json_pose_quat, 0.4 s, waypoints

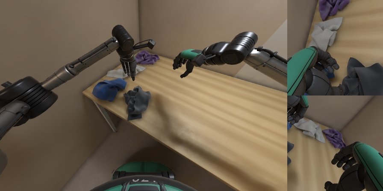R 519 -170 215, 23 10 -97, 87 42 25, 40, tips 15 19 124, 21 74 125, 4 75 125, -13 75 122, -28 77 110. L 557 57 155, -20 -4 -98, -98 -9 20, 36, tips 15 -22 125, 21 -72 126, 4 -72 126, -12 -73 122, -27 -75 109. Base. Head 0 43. Camera 136 0 491, 64 0 -77, 0 -100 0
{"right": {"position": [0.519, -0.170, 0.215], "rotation": [0.069, 0.530, 0.838, 0.105], "gripper": 0.040, "thumb": [0.015, 0.019, 0.124], "index": [0.021, 0.074, 0.125], "middle": [0.004, 0.075, 0.125], "ring": [-0.013, 0.075, 0.122], "little": [-0.028, 0.077, 0.110]}, "left": {"position": [0.557, 0.057, 0.155], "rotation": [0.081, 0.735, -0.670, -0.061], "gripper": 0.036, "thumb": [0.015, -0.022, 0.125], "index": [0.021, -0.072, 0.126], "middle": [0.004, -0.072, 0.126], "ring": [-0.012, -0.073, 0.122], "little": [-0.027, -0.075, 0.109]}, "base": [0.000, 0.000, 0.000], "head": [0.000, 0.749]}

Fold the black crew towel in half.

{"right": {"position": [0.519, -0.169, 0.215], "middle": [0.004, 0.076, 0.125], "little": [-0.028, 0.077, 0.109]}, "left": {"position": [0.569, 0.028, 0.079], "rotation": [0.136, 0.797, -0.579, -0.100], "thumb": [0.015, -0.021, 0.125]}}
